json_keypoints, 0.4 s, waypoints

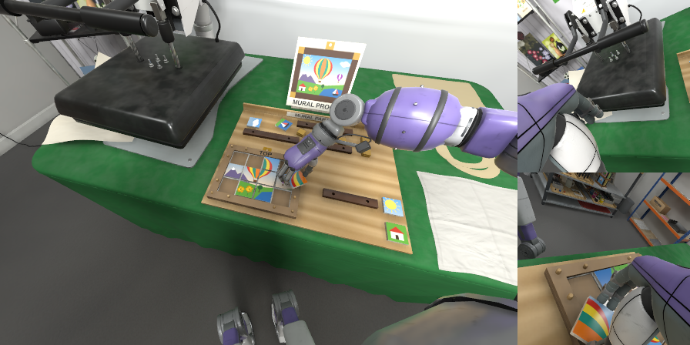R 403 -207 54, -1 -1 -100, -10 99 -1, 47, tips 15 15 124, 23 78 125, 7 78 125, -10 43 55. L 357 239 408, 0 0 -100, -100 0 0, 96, tips 15 12 123, 21 -106 124, 4 -106 125, -13 -107 122. Base. Head -16 57. Camera 158 -19 519, 52 -15 -84, -28 -96 0
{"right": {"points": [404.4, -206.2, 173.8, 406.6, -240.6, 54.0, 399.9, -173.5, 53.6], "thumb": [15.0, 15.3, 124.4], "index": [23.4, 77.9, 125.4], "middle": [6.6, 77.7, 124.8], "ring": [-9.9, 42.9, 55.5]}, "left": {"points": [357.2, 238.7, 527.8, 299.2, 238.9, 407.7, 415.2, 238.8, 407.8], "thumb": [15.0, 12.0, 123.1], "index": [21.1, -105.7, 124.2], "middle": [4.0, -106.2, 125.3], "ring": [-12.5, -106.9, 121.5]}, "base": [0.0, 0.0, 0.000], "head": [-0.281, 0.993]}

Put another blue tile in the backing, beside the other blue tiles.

{"right": {"points": [501.6, -125.8, 173.0, 491.0, -150.4, 53.1, 512.1, -102.1, 52.9], "thumb": [15.7, 26.2, 123.1], "index": [23.4, 73.4, 124.5], "middle": [6.4, 71.6, 123.5], "ring": [-9.9, 42.9, 55.4]}, "left": {"points": [357.3, 239.0, 527.9, 299.3, 239.1, 407.9, 415.3, 239.0, 407.9]}, "base": [-0.1, 0.0, 0.000]}
